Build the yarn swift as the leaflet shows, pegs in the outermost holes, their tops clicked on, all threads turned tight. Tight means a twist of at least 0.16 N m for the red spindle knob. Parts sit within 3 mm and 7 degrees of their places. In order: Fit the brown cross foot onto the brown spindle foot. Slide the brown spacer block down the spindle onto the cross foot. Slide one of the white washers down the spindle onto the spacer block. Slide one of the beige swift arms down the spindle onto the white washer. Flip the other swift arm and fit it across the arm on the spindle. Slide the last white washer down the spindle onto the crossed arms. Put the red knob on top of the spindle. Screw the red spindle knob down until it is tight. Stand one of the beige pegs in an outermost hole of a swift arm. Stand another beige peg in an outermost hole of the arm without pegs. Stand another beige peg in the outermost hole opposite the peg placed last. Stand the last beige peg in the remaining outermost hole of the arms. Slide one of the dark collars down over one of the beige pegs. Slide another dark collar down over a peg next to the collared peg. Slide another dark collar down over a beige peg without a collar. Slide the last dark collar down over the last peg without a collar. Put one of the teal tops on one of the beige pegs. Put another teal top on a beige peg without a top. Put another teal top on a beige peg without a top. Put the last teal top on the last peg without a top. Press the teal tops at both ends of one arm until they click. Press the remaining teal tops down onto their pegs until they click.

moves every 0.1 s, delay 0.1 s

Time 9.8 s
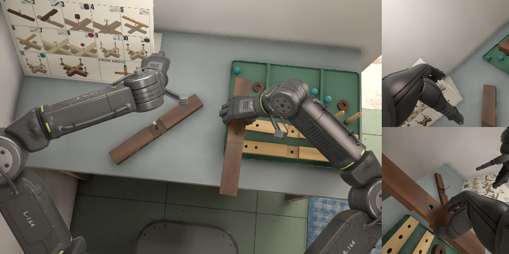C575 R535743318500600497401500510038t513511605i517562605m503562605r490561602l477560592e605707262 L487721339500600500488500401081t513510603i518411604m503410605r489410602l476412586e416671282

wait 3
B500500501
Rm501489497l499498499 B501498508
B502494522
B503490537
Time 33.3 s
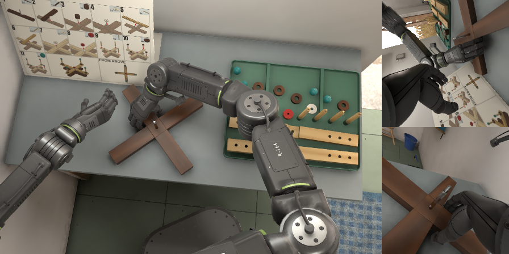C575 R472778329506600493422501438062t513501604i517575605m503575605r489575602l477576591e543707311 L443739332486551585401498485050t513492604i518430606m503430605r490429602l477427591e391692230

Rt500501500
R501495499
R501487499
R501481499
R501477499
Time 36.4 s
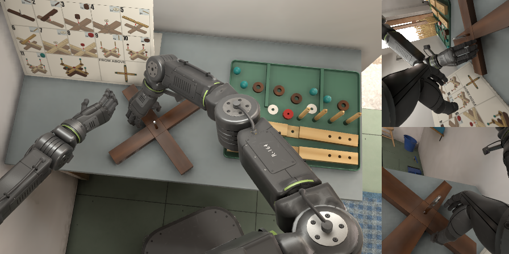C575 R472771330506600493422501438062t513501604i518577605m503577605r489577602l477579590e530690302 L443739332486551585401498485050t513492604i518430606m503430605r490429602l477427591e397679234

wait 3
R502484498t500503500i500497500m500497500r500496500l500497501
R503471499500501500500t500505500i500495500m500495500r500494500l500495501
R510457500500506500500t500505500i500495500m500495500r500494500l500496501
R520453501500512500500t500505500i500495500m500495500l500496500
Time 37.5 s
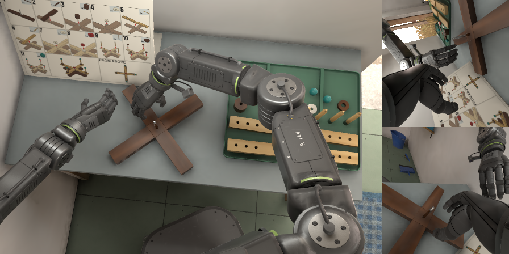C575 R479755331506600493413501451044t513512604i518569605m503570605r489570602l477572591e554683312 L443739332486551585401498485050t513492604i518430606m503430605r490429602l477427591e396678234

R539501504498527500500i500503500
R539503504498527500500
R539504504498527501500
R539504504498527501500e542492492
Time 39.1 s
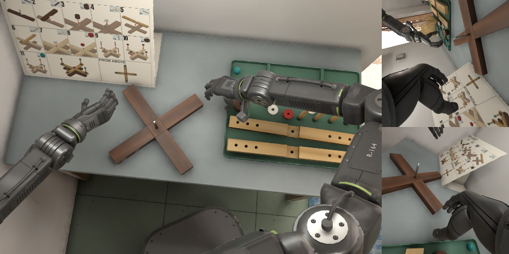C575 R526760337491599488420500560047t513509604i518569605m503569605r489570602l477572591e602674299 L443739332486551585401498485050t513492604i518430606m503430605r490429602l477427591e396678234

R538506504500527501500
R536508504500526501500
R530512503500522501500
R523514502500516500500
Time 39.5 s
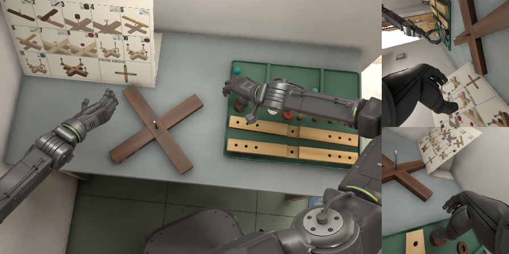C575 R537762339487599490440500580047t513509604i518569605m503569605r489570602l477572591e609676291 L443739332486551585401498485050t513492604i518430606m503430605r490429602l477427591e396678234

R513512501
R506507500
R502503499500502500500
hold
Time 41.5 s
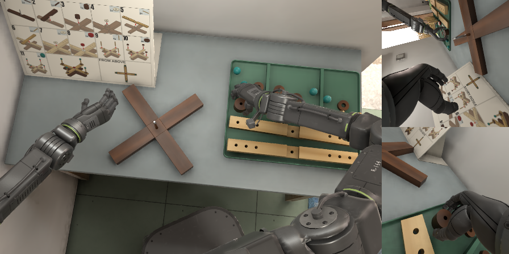C575 R542776340485599492452500588047t513509604i518569605m503569605r489570602l477572591e607685288 L443739332486551585401498485050t513492604i518430606m503430605r490429602l477427591e397678234

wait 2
Rt500503500i500497500m500498500r500497500l500496500
Rt500506500i500495500m500495500r500495500l500494500
Ri500495500r500495500l500494500
Rt500505500i500495500m500495500r500495500l500494500
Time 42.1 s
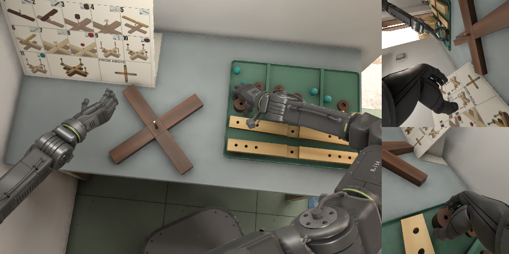C575 R542776340485599492452500588042t513512604i518566605m503567605r489568602l477568591e606685288 L443739332486551585401498485050t513492604i518430606m503430605r490429602l477427591e397678234

Rt500504500i500495500m500495500r500495500l500494500
Rt500501500i500495500r500495500l500494500
Rt500503500i500498500m500499500r500494500l499497500
Rt501513497i500495498m500498499
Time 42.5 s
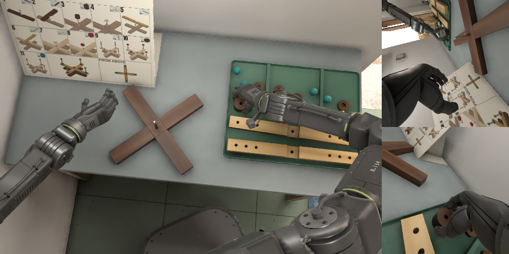C575 R542776340485599492452500588035t513514605i518561606m503562605r489561602l477560591e606685288 L443739332486551585401498485050t513492604i518430606m503430605r490429602l477427591e397678234

Rt502523495i500491498m500496499
Rt502524493i499488497m501494498
R499498499t501519495m501493498l500499500
R498490498t500514497i499488498r500499500l500498500
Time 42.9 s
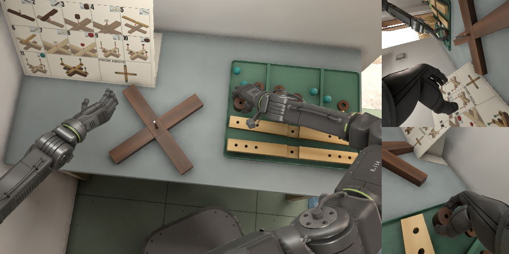C575 R542776340485599492452500588032t513518604i518562605m503564605r489557602l477559591e606685288 L443739332486551585401498485050t513492604i518430606m503430605r490429602l477427591e397678234

R494480497
R480472493500498500500t501515497i500489498
R464468489500497500500e497493508
R449468485500496500500m500494499e489501511
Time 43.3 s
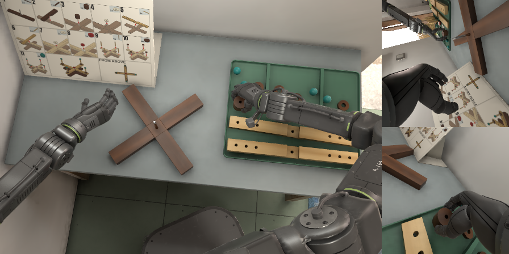C575 R541772340485599492452500588032t513517604i518561606m503563605r489556602l477557591e608684288 L443739332486551585401498485050t513492604i518430606m503430605r490429602l477427591e397678234

R440470482500495500500t502519495i499489497e483506513
R435473481500495500500t502521494i499488497m500493498e477512514
R434474480500495500500t502523493i499487497m500492498
R433475480500495500500t502521494m501491497r501498500
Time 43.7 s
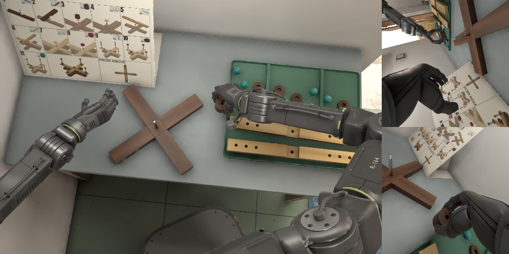C575 R524763335486599491448500586030t513519604i518559605m503563605r489557602l477557591e604685291 L443739332486551585401498485050t513492604i518430606m503430605r490429602l477427591e397678234

R433475480500494501500t502522494i499487497m501490497r501496500l500499500
R433476479500494501500
R433477480500494501500
R433478480500495500500t500520494i499489497m500491498r500498499e451515516
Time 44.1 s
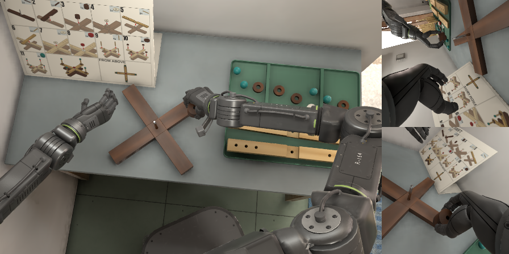C575 R503755329486598490443500582029t514519604i518559605m503562605r489556602l477557591e593690296 L443739332486551585401498485050t513492604i518430606m503430605r490429602l477427591e397678234

R436481481500495500500t499518495i499490498m500492498e449513515
R447489484501496500500t499517496i500491498e455511511
R462498487t500519495i500490498
R478502492501498500500t499516496i500491498m501493498
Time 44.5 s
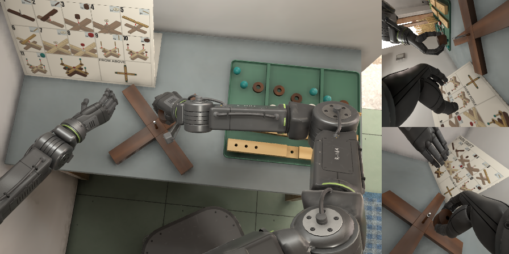C575 R484750324486598489439500579029t514519604i518559605m503562605r489556602l477557591e579695300 L443739332486551585401498485050t513492604i518430606m503430605r490429602l477427591e397678234

Ri499492498
hold
hold
hold
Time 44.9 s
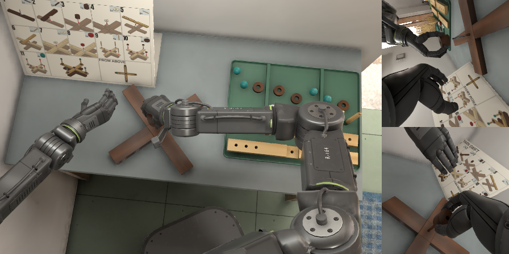C575 R478750322487599490438500578029t513518604i518559605m503562605r489556602l477557591e574697301 L443739332486551585401498485050t513492604i518430606m503430605r490429602l477427591e396678234

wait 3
R502500500
hold
hold
R501499499
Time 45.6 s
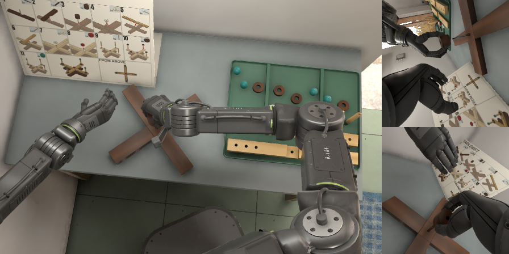C575 R478750322487599490438500578030t513518604i518559605m503562605r489556602l477557591e574697301 L443739332486551585401498485050t513492604i518430606m503430605r490429602l477427591e396678234

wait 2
R499502498501500499500
R497505497502500498500
R497510496
R498513497502500498500
R499513497
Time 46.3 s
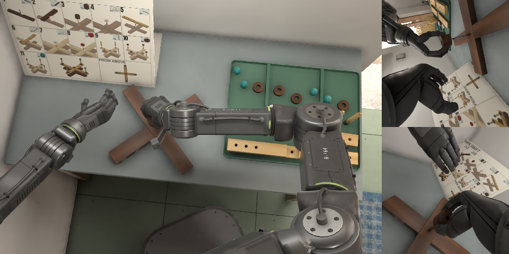C575 R478752322488599491438499578030t513518604i518559605m503562605r489556602l477557591e573697300 L443739332486551585401498485050t513492604i518430606m503430605r490429602l477427591e396678234

R500511498
hold
hold
hold
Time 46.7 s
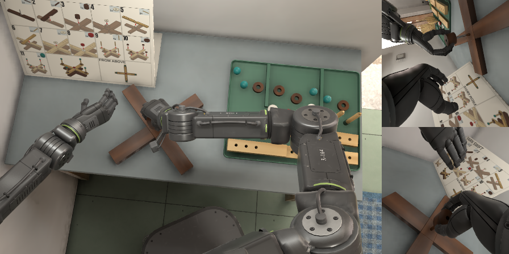C575 R477756321489599492438500578030t513518604i518559605m503562605r489556602l477557591e571699299 L443739332486551585401498485050t513492604i518430606m503430605r490429602l477427591e396678234

hold
R500501500
R500503500501500501500
R500504500
R501504500
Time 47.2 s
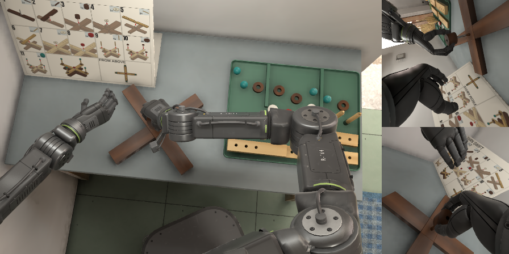C575 R477756321489599492438499578030t513518604i518559605m503562605r489556602l477557591e571699299 L443739332486551585401498485050t513492604i518430606m503430605r490429602l477427591e396678234

hold
hold
hold
hold
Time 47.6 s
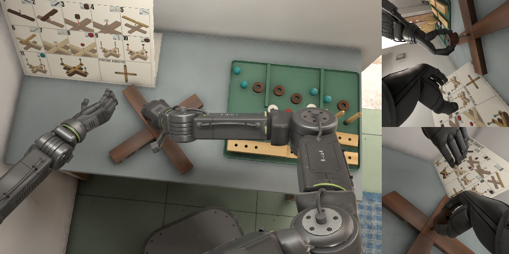C575 R477757322488599493438498578030t513518604i518559605m503562605r489556602l477557591e571700298 L443739332486551585401498485050t513492604i518430606m503430605r490429602l477427591e396678234

R501505499
R501512499
R500521499
R500526499
R500528499500500500500
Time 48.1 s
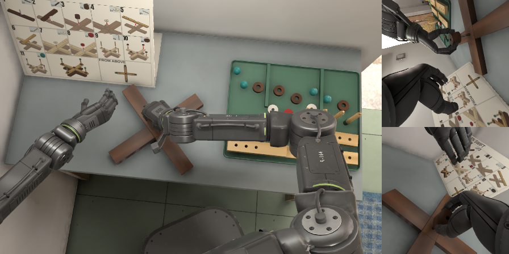C575 R477760322488599493438499578030t513518604i518559605m503562605r489556602l477557591e571701297 L443739332486551585401498485050t513492604i518430606m503430605r490429602l477427591e396678234

R501526499
R501521499
R501515499500500500500
R501509499
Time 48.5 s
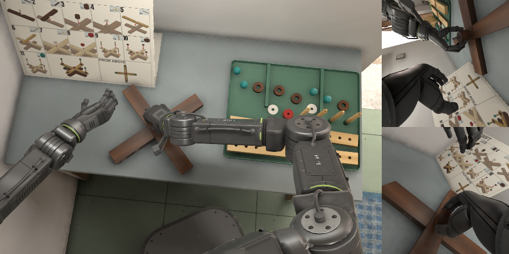C575 R477769322489599492438499578030t513518604i518559605m503562605r489556602l477557591e569704295 L443739332486551585401498485050t513492604i518430606m503430605r490429602l477427591e396678234

hold
hold
hold
Rt500512498i500494499m500494499
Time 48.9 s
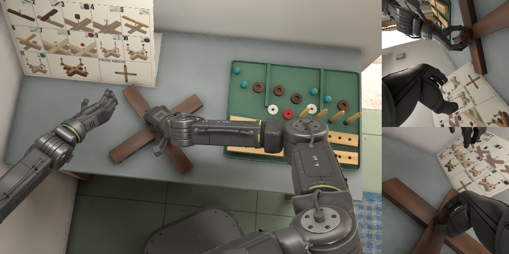C575 R477771322489599492438499578030t513518604i518559605m503562605r489556602l477557591e568705294 L443739332486551585401498485050t513492604i518430606m503430605r490429602l477427591e396678234

Rt500504500i500498500m500498500r500499500
Rt500499500i500501500m500501500r500501500l500501500
Rt500499500i500501500r500502500l500502500
Rt500499500i500502500m500502500r500503500l500503500
R500500499t500498500i500502500m500503500r500503500l500503500
Rt500494500i500506500m500506500r500507500l500507500
